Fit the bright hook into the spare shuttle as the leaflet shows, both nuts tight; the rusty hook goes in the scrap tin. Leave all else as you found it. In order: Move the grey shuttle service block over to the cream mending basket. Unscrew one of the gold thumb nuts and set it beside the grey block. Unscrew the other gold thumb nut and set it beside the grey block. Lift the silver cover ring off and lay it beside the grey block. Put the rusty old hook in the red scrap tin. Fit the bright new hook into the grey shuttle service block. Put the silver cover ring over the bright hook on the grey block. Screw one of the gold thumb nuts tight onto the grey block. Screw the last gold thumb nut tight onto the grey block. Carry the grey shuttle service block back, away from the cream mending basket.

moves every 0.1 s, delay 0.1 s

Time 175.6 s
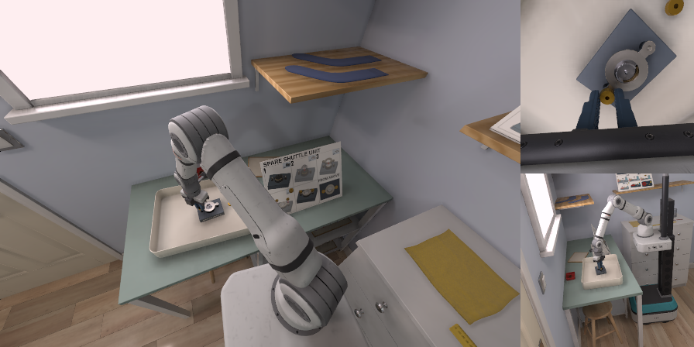C548 R429690367500600500588500453019e469555330 E486548

R500499499499560501500
R500499499500560501500
R500499499500560500500
R500499499500560500500
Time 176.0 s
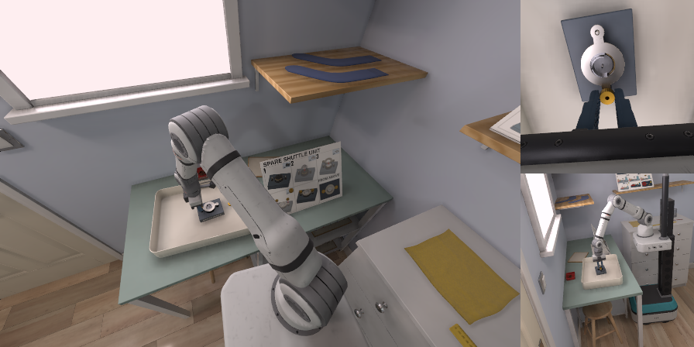C548 R429690367500600500524500403019e469555330 E486548

R500499500499557500510
R500499500500537501506
R500499500500516500500
hold
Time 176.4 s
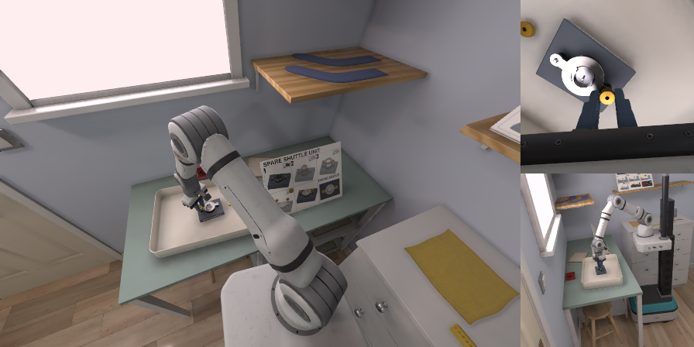C548 R429690367500600500454500411022e469555330 E486548

hold
hold
hold
R500500500500476500500
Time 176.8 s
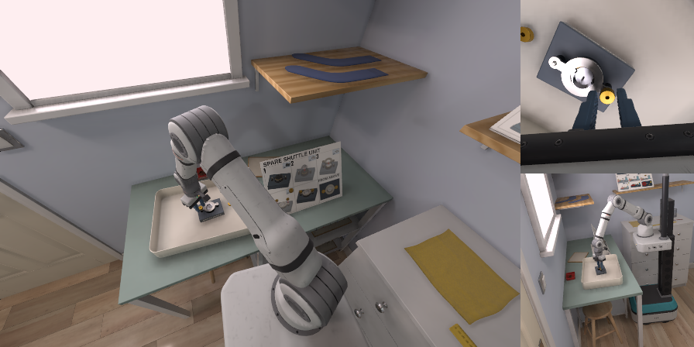C548 R429690367500600500451500413025e469555330 E486548

R500500500500453500500
R500500500500441500500
R500500499500440500500
R500500499500440500500
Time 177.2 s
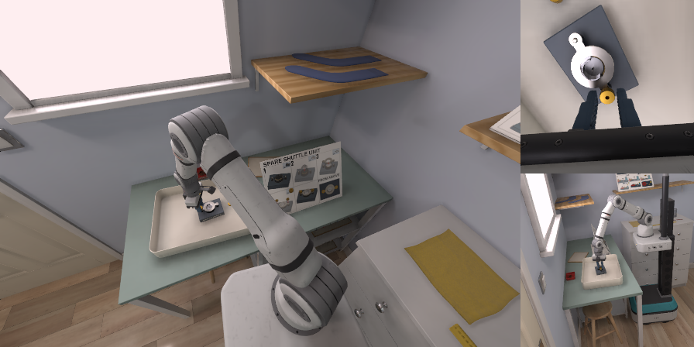C548 R429690367500600500511500401025e469555330 E486548

R500500500500440501500
R500499500500440501500
R501499500501440500500
R500500500501440500500
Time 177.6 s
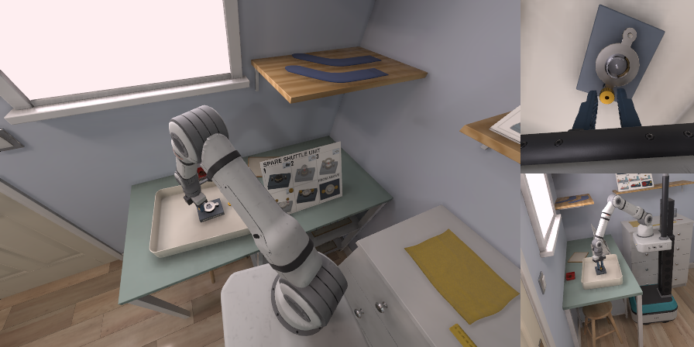C548 R429690367499600500586500450025e469555330 E486548

R500500500501440500500
R500500500500440500500
R500500500500439500500
R500500500500439500500
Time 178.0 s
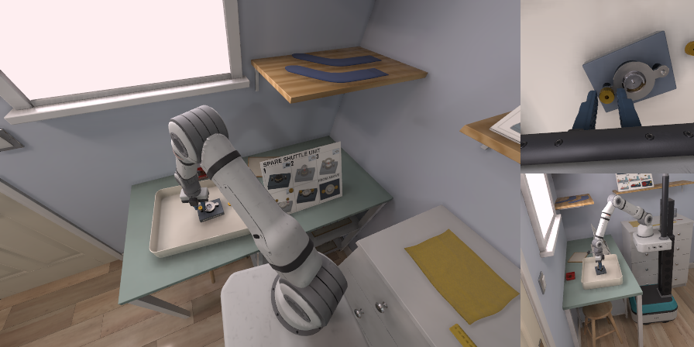C548 R429690367499600500598501520025e469555330 E486548

R500500500501440500500
R500499500501440500500
R500499499501440500500
R500500500500440500500
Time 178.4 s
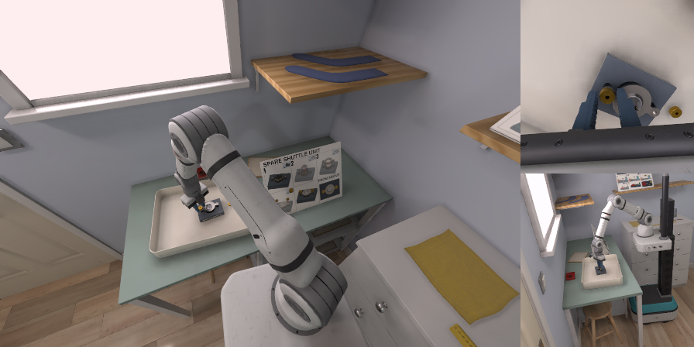C548 R429690367499600500550500587025e469555330 E486548

R500500500500440500500
R500500500501440500500
R501500500501440500500
R501500499501440500500
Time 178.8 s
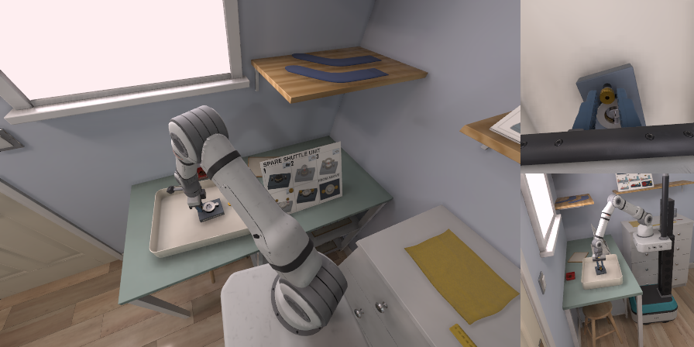C548 R429690367500600500470500595025e469555330 E486548

R500500500501440500500
R500499500501439500500
R500499500500439500500
R500500500500440500500
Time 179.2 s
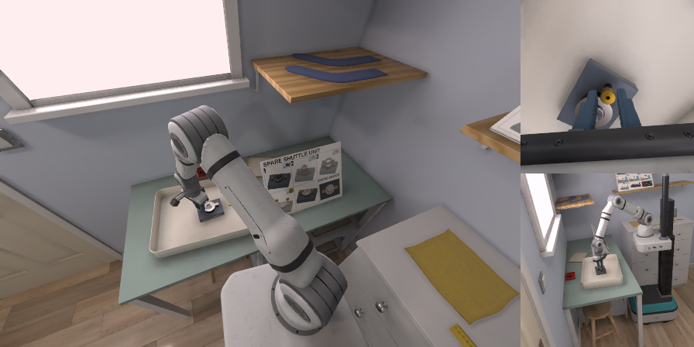C548 R429690367500600500409500541025e469555330 E486548

R500500500500444500500
R500500500501463500500
hold
R500500500500497500500
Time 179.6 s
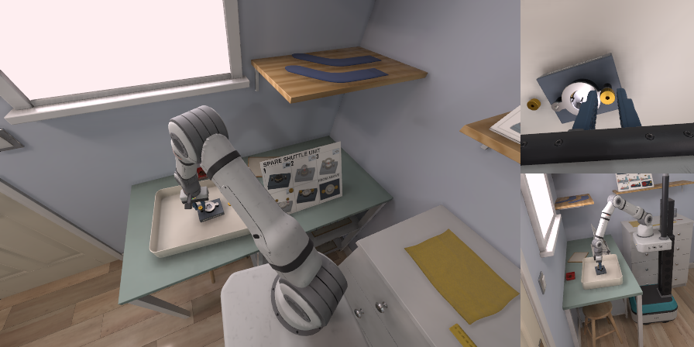C548 R429690367500600500402500479025e469555330 E486548

R500500500500500500488
hold
hold
hold
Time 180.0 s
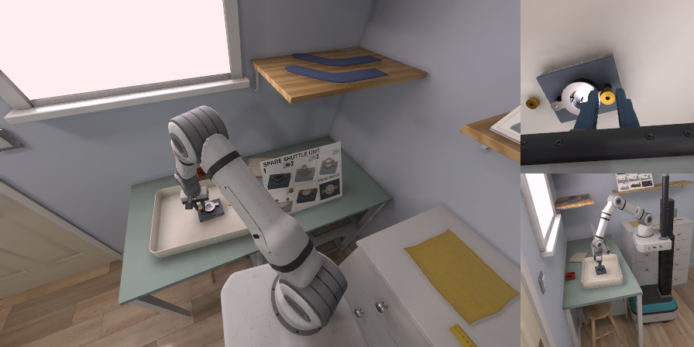C548 R429690367500600500402500478019e469555330 E486548

hold
hold
R500499500500500500493
hold
hold
R500499500500500500504
hold
hold
R500498500
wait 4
R500498500500523500500
R500498500499547500500
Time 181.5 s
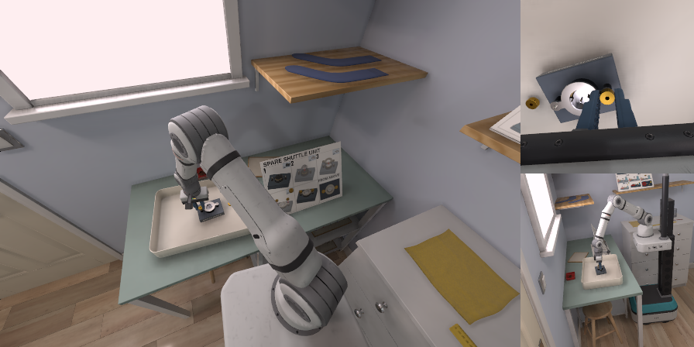C548 R429690367500600500402500480019e469555330 E486548

R501498500499559500500
R501498500500560500500
R501498500500560500500
R501498500500560500500
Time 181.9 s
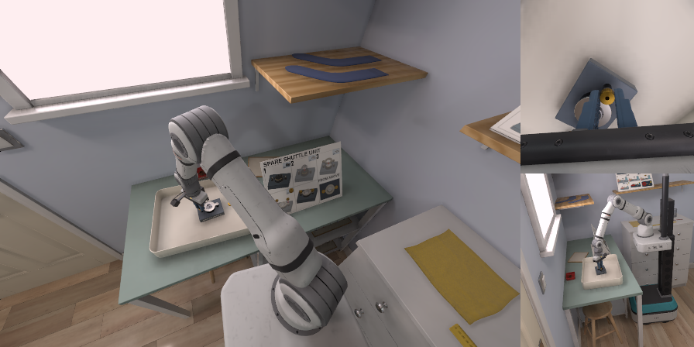C548 R429690367500600500418500557019e469555330 E486548

R501498500499560500500
R501498500499560499500
R501498500499560499500
R501498499500560499500
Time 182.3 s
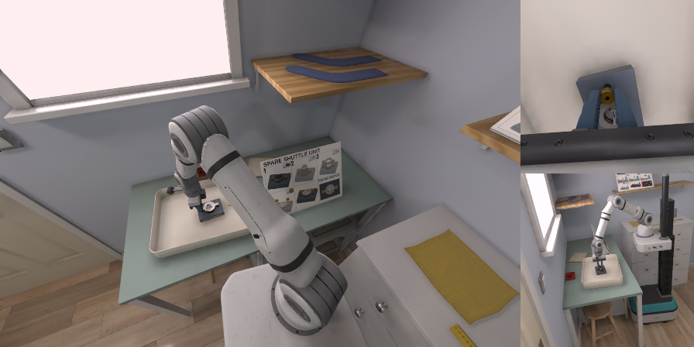C548 R429690367500600500497500600019e469555330 E486548

R501498499500560500500
R501498499500561500500
R501498499499561500500
R501498499499560500500
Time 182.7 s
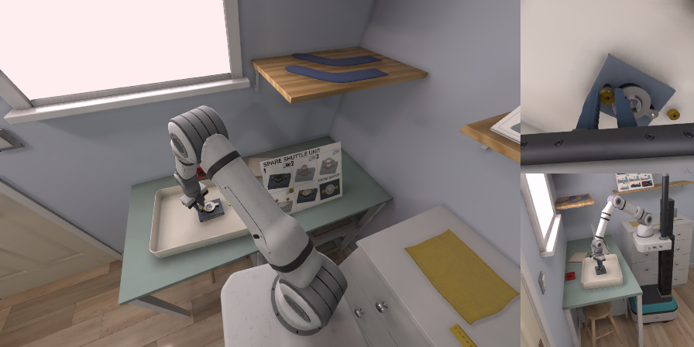C548 R429690367500600500565500576019e469555330 E486548

R501498499499560500500
R501498499499560500500
R501498499499561500500
R501498499499560500500
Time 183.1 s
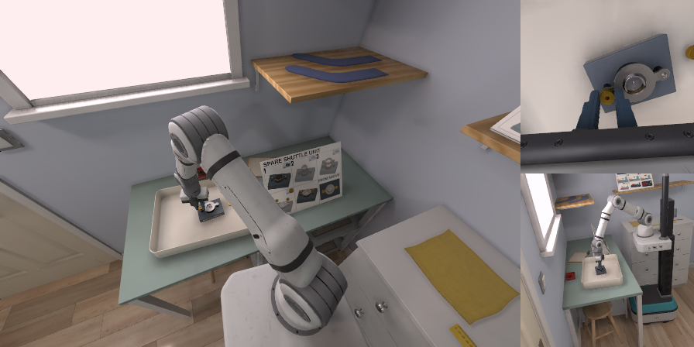C548 R429690367500600500600500503019e469555330 E486548

R501498499500560500500
R500498499500560500500
R500498499500560500500
R500498499499560500500
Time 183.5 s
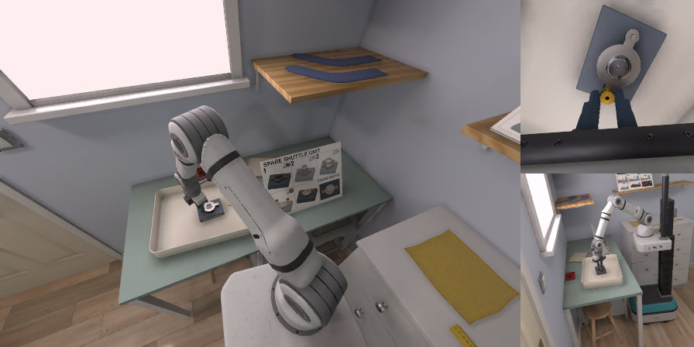C548 R429691367500600500562500421019e469555330 E486548

R500498499499560500500
R500498499500561500500
R500498499500561500500
R500498500500556500510
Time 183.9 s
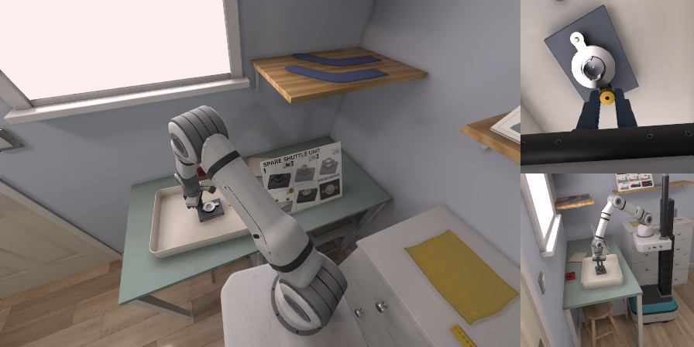C548 R429690367500600500493500400019e469555330 E486548

R500498500500537500506
hold
hold
hold
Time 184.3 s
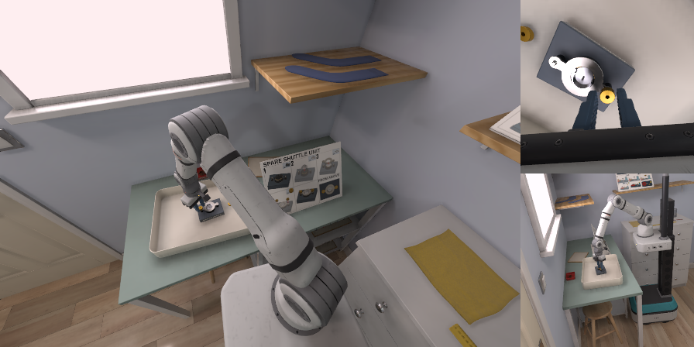C548 R429690367500600500452500412025e469555330 E486548

hold
hold
hold
R501501499
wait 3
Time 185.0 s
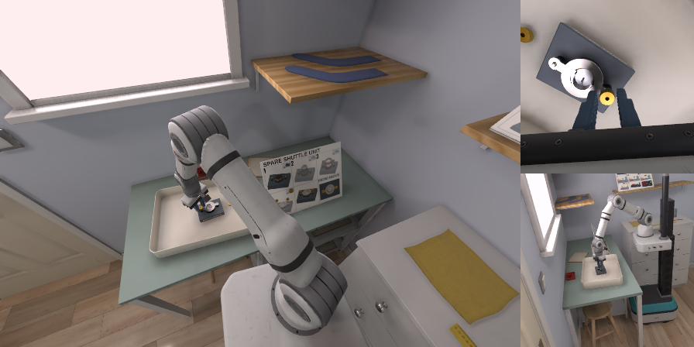C548 R429690367500600500452500412025e469555330 E486548

R499500500500477500500
R499500500500454500500
R500500500500441500500
R501499500500440500500
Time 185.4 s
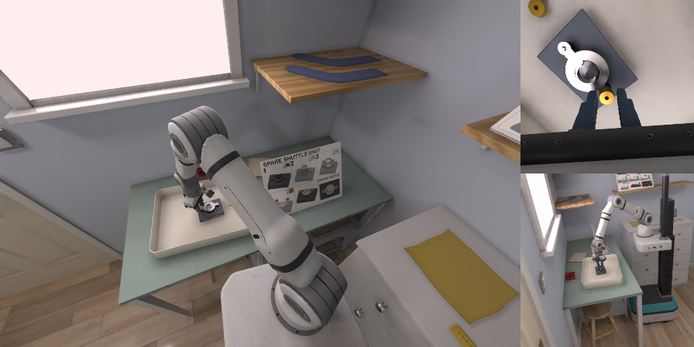C548 R429690367500600500490500401025e469555330 E486548

R501499500500440500500
R500500500500440500500
R500500500500440500500
R500500500500440501500
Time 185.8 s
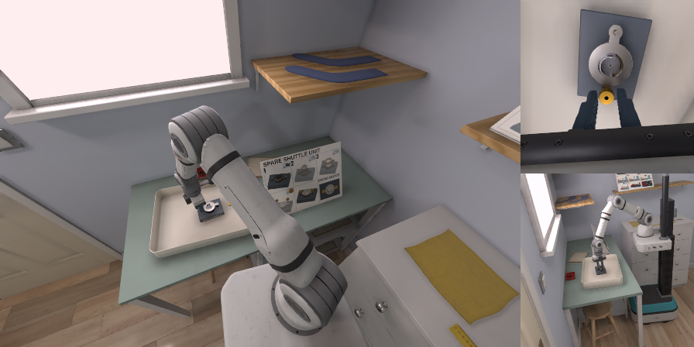C548 R429690367500600500567500426025e469555330 E486548

R500499500500440501500
R500500500500440500500
R499500500501440500500
R500500500501440500500
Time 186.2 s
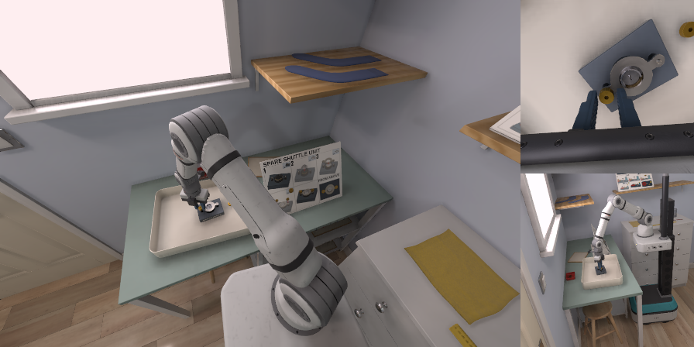C548 R429690367500600500600500500025e469555330 E486548

R500499500500440500500
R500499500500440500500
R500500500500440500500
R501500499500440500500
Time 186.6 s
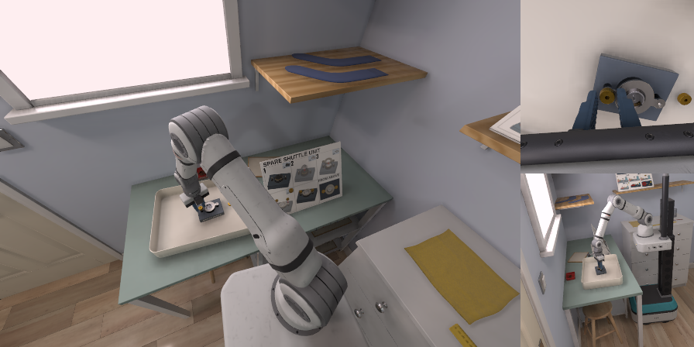C548 R429690367500600500568501574025e469555330 E486548

R500500499501440500500
R500500500501440500500
R500500500500440500500
R500499500500440500500
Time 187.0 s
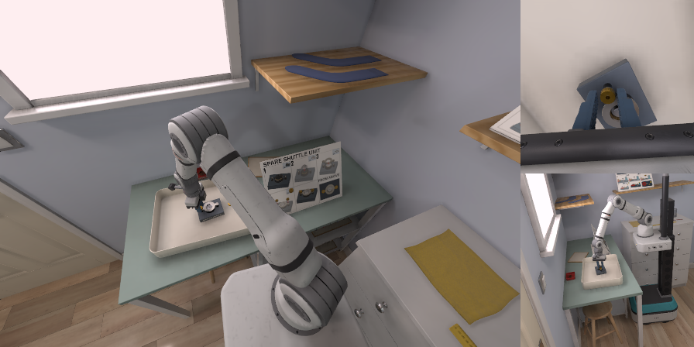C548 R429690367500600500480500598025e469555330 E486548

R500500500500440501500
R500500500500440501500
R500500500500440500500
R500499500501440500500
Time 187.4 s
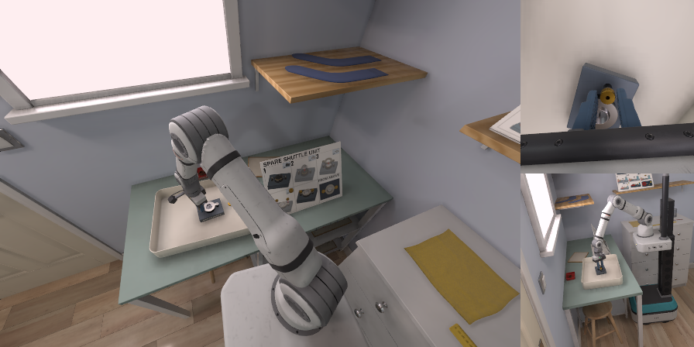C548 R429690367500600499420500560025e469555330 E486548

R500499500501440500500
R500500500500444501500
R500500500500463500500
hold
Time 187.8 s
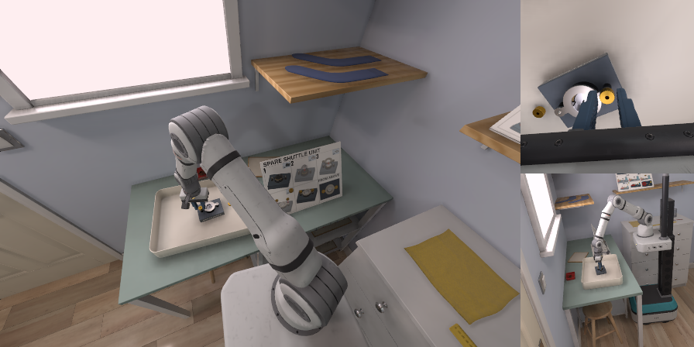C548 R429691367500600499402500482025e469555330 E486548

R500499499500497500500
R500500500500500501484
hold
R500500500
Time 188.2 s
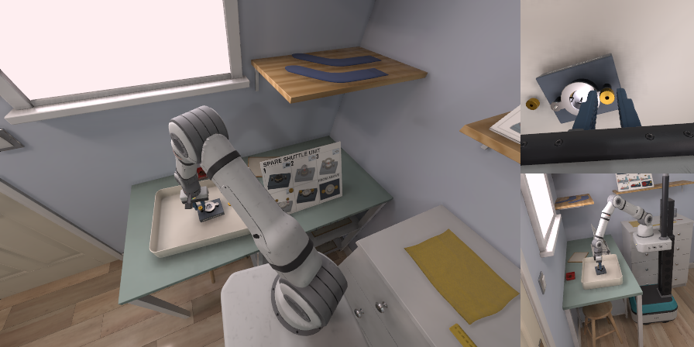C548 R429690367500600500402500479023e469555330 E486548

hold
hold
hold
R500499499500523499500
R500499499500546499500
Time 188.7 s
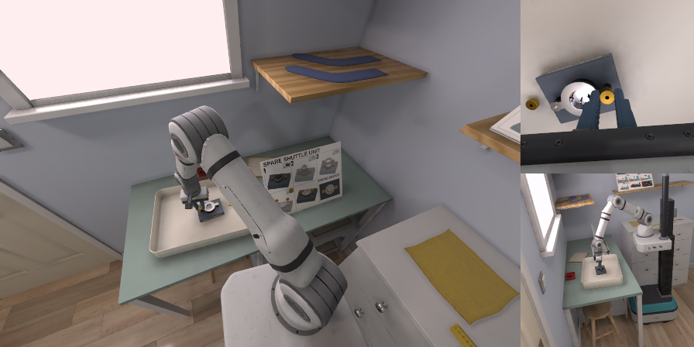C548 R429690367499600500402499479018e469555330 E486548

R500499500500559500500
R500499500500560500500
R500499500499561500500
R500499500499561500500
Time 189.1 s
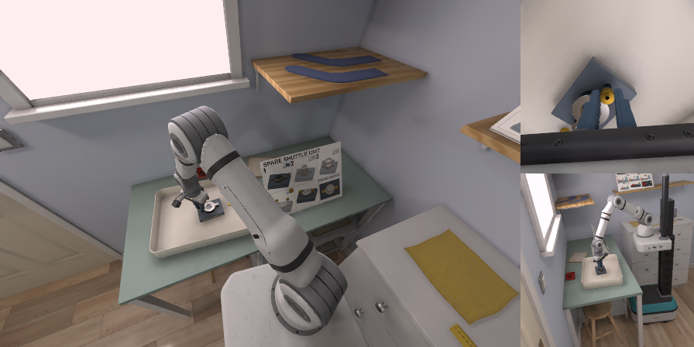C548 R429690367500600500412500548018e469555330 E486548

R500499500500560500500
R500499500500560500500
R501499500500560500500
R501499500499560500500
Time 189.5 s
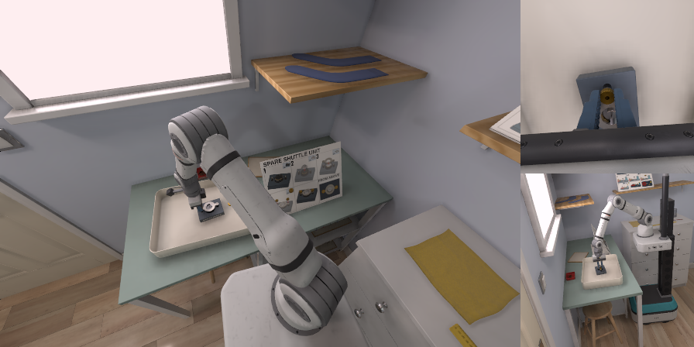C548 R429691367500600500477500597018e469555330 E486548

R501499500499560500500
R501499500499560500500
R501499500499560499500
R500499499499559499500
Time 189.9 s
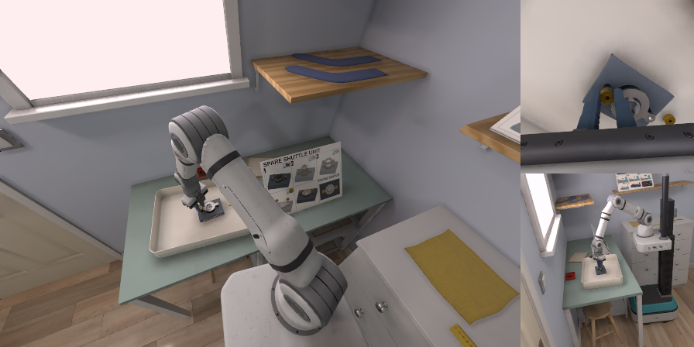C548 R429691367500600500557500582018e469555330 E486548

R500499499500549500500
R500499499500538500500
R500499499500531500500
R500499499500529500500
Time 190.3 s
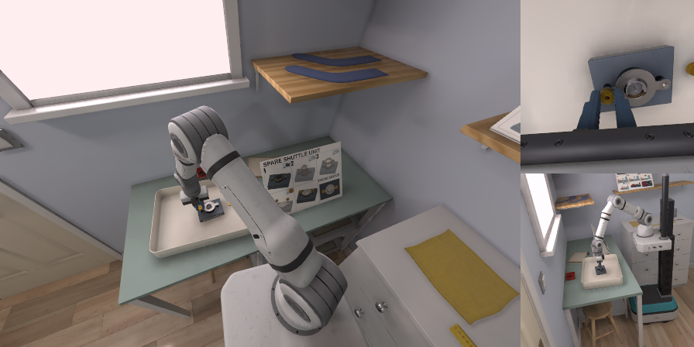C548 R429691367500600500598500522018e469555330 E486548

R500499499500529500500
R500499499499529500500
R500499499499530500500
R500499499500530500500
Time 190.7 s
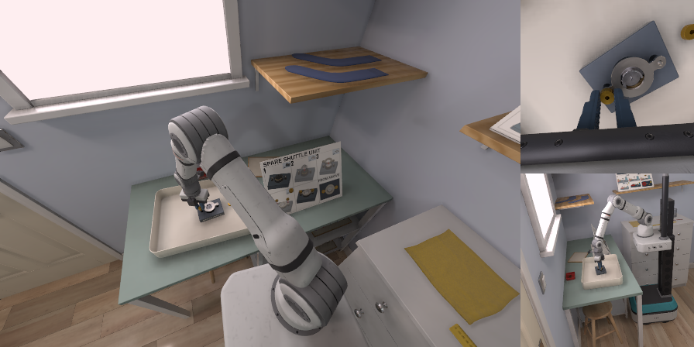C548 R429691367500600500599500486018e469555330 E486548

R500499499500530500500
R500499499500529500500
R500499499499529500500
R500499499499529500500
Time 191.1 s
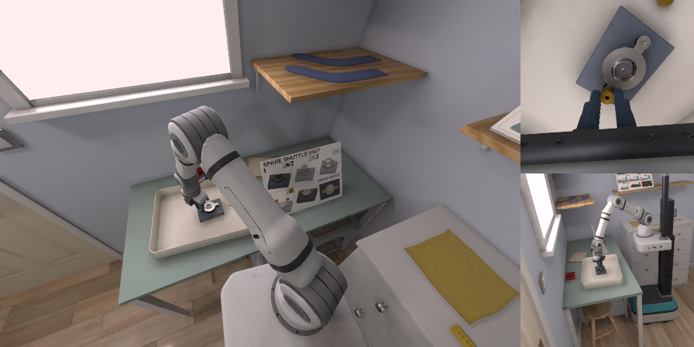C548 R429691367500600500585500448018e469555330 E486548

R500499499500530500500
R500499500500529500500
R500499500500523500500
R500500500500499500500
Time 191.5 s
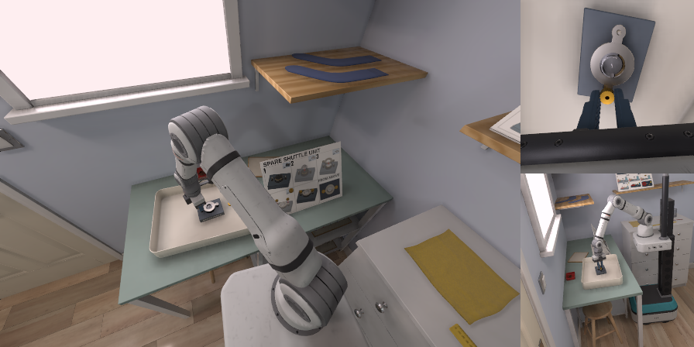C548 R429691367500600500558500418018e469555330 E486548

hold
hold
hold
hold
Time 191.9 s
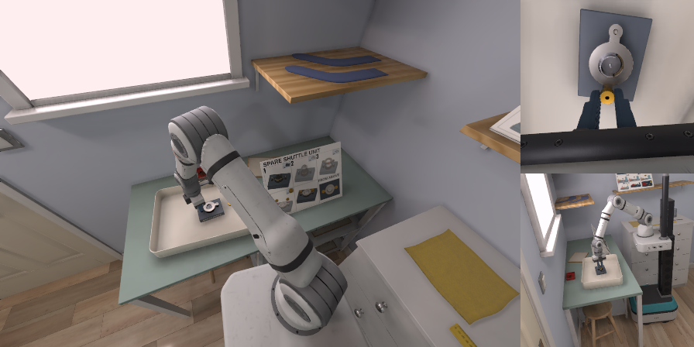C548 R429691367500600500558500419017e469555330 E486548

R500500500500506500500
R500500500500514500500
R500499500500519500500
R500499500500519500500
R500499500500513500500
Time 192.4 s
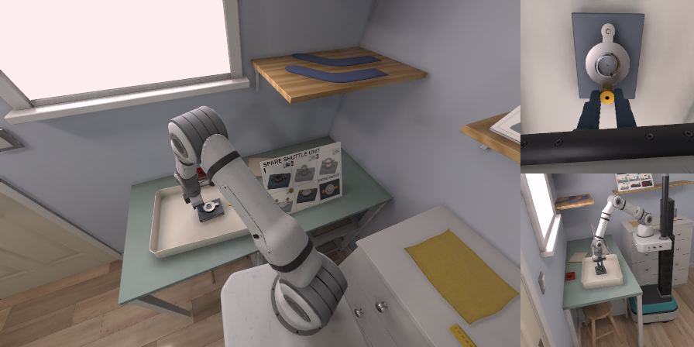C548 R429691367500600500546500411018e469555330 E486548

hold
hold
hold
hold
hold
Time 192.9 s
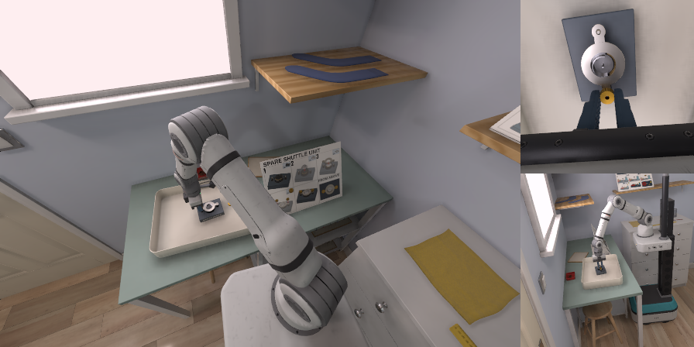C548 R429691367500600500536500407018e469555330 E486548

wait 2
R500499500500508500500
R500499500500515500500
R500499500500519500500
R500498500501519500500
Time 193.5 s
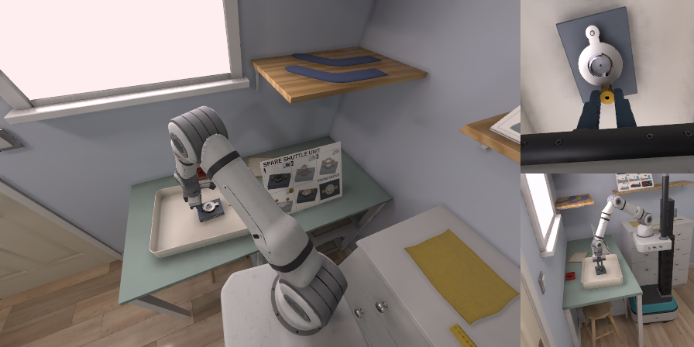C548 R429691367500600500525500403018e469555330 E486548

R500498500501513500500
hold
hold
hold
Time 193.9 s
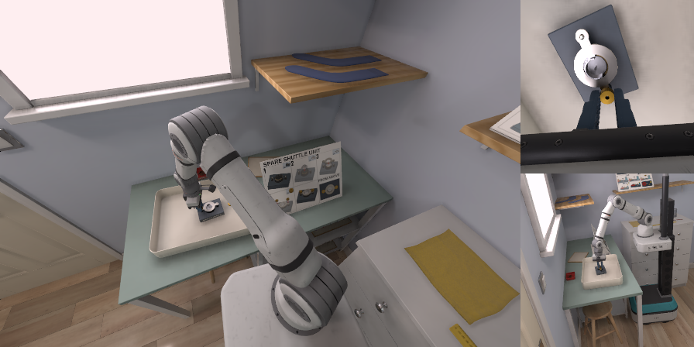C548 R429691367500600500511500401018e469555330 E486548

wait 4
R500498500500501501510
hold
R500498500500501500500
hold
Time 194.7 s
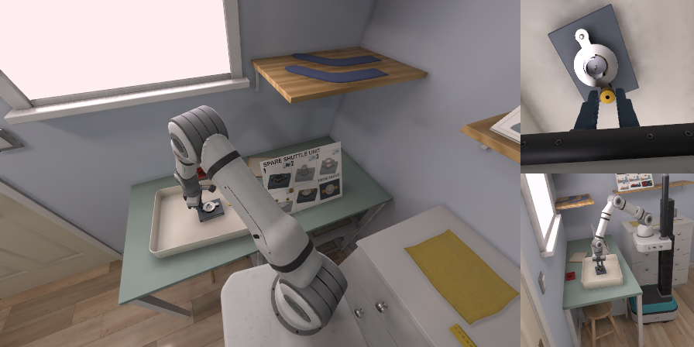C548 R429690367500600500511500401028e469555330 E486548

R500500499
hold
R500497499
R500491500
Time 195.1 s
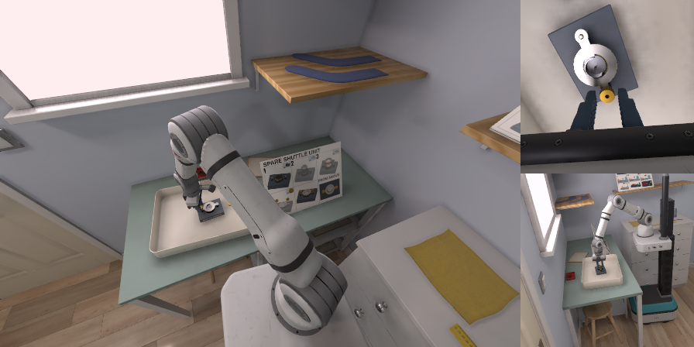C548 R429690367500600500510500401028e469555330 E486548

R503488501500494500506
R508489503500483500500
R515493506500470500500
R523497510500459500500
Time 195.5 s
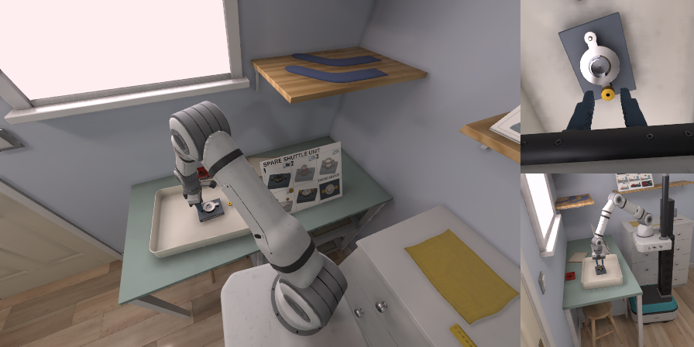C548 R430686368500600500525500403034e471552329 E486548

R530500512500453500500
R532500513500451500500
R531500512500451500500
R531500513501450500500
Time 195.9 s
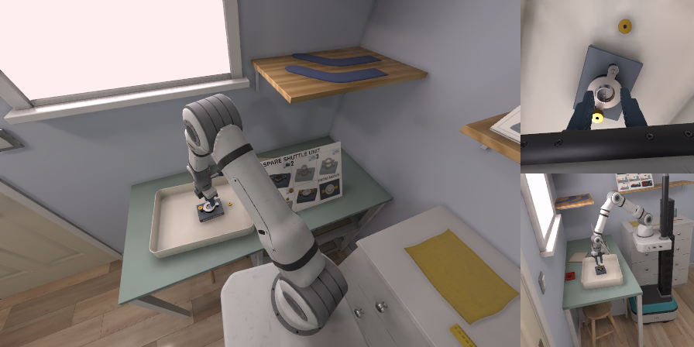C548 R442686373499600500578500438034e476550332 E486548

R531500512501450500500
R531500513501450500500
R528503511500451499500
R524508510500451499500
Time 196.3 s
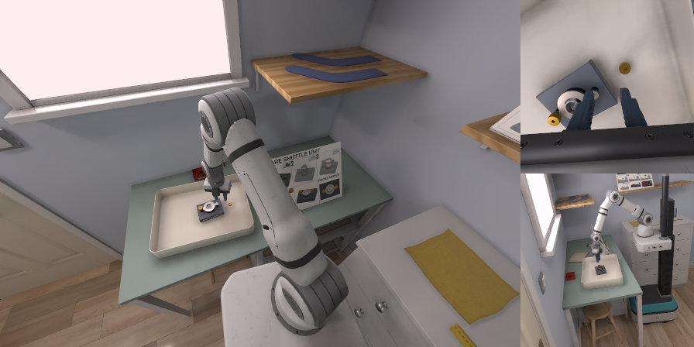C548 R454686378499600500600501502034e483548336 E486548

R517514507500453499500
R511518504501456500500
R505518502501465500500
R502514501500475500500
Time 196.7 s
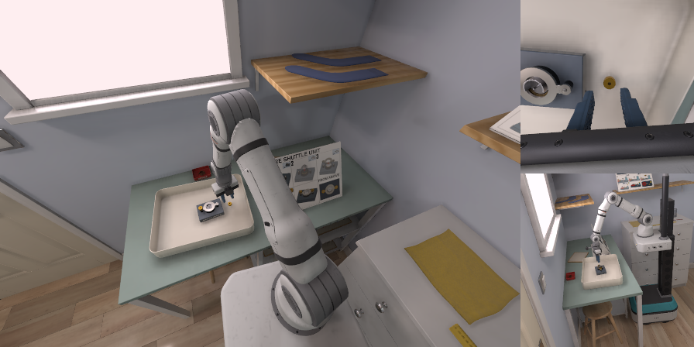C548 R460692380499600500580501561034e486551341 E486548

R500509500500486499500
R500503500500494500500
hold
hold
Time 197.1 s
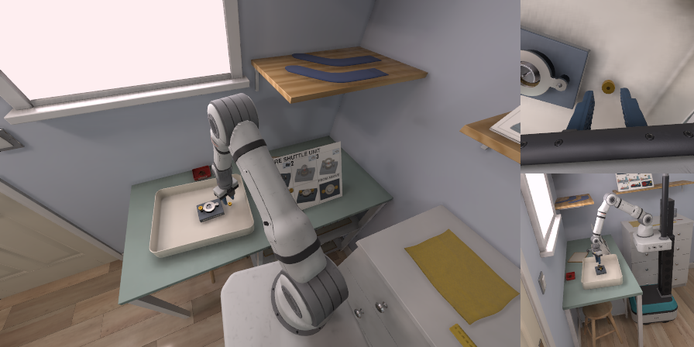C548 R461695380500600500568501574034e485554343 E486548

R500500500
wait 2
R500501500
hold
R500501499
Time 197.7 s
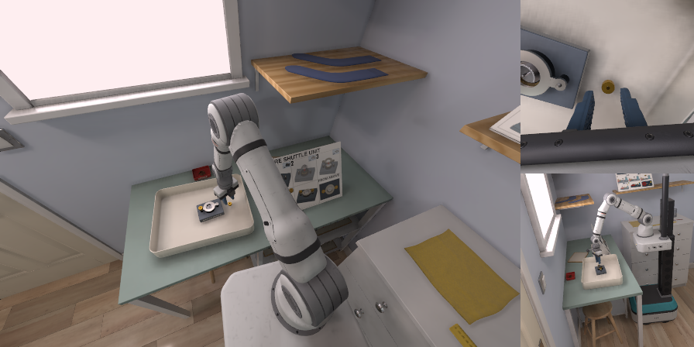C548 R460695380499600500568501574034e485554343 E486548

hold
hold
hold
R500501501500491500496
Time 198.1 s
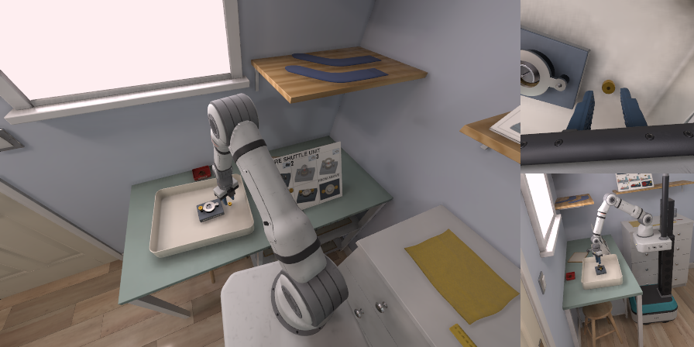C548 R460695380499600500568501574034e485554343 E486548

R500503501501481500500
R500505501501473499500
R500506500500469499500
R500505500500472500500
